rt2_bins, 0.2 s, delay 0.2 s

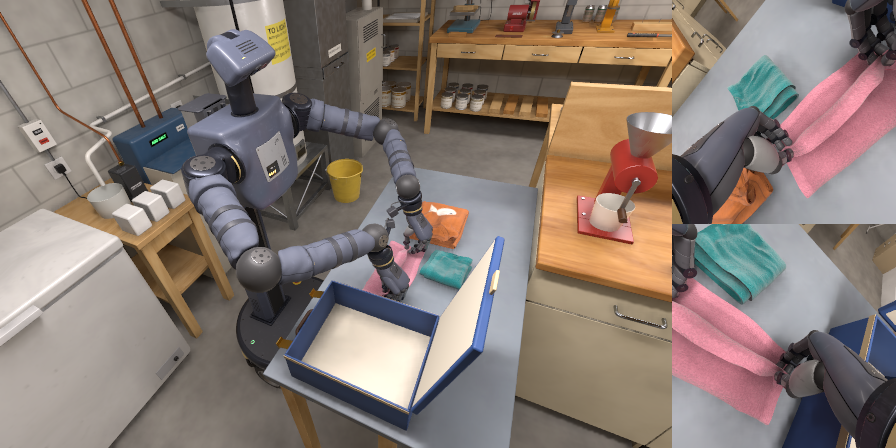R 534 -116 32, -34 0 -94, 94 1 -34, 1, tips 16 41 123, 21 58 125, 4 57 124, -13 54 122, -27 56 109. L 538 81 32, -34 1 -94, -92 21 33, 3, tips 15 -39 123, 21 -58 125, 4 -57 125, -13 -58 122, -28 -59 109. Base. Camera 754 -740 854, -39 66 -64, 89 45 -9

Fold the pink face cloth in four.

0 129 128 128 129 114 128 211 127 116 131 128 135 129 128 133 128 128 132 128 128 132 128 129 128 128 129 114 128 200 128 130 128 128 126 128 128 125 128 128 125 128 128 126 128 128 128 128
